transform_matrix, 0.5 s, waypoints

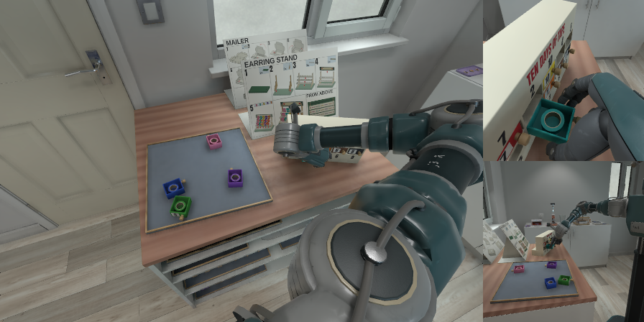R 249 -605 890, 28 -42 -86, -83 -56 0, 54, tips 13 11 124, 23 80 125, 6 81 125, -10 42 57, -22 41 51. Base. Head -50 48. Camera 101 -67 1420, 43 -51 -74, -77 -64 0
matrix: 0.485 -0.827 0.283 0.249 -0.713 -0.562 -0.419 -0.605 0.506 0.001 -0.863 0.890; gripper: 0.054; thumb: 0.013 0.011 0.124; index: 0.023 0.080 0.125; middle: 0.006 0.081 0.125; ring: -0.010 0.042 0.057; little: -0.022 0.041 0.051
base: 0.000 0.000 0.000
head: -0.872 0.833

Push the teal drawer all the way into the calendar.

matrix: 0.485 -0.827 0.283 0.247 -0.713 -0.562 -0.419 -0.601 0.506 0.001 -0.863 0.901; gripper: 0.058; thumb: 0.014 0.010 0.124; index: 0.023 0.083 0.125; middle: 0.006 0.083 0.125; ring: -0.010 0.040 0.066; little: -0.021 0.040 0.059
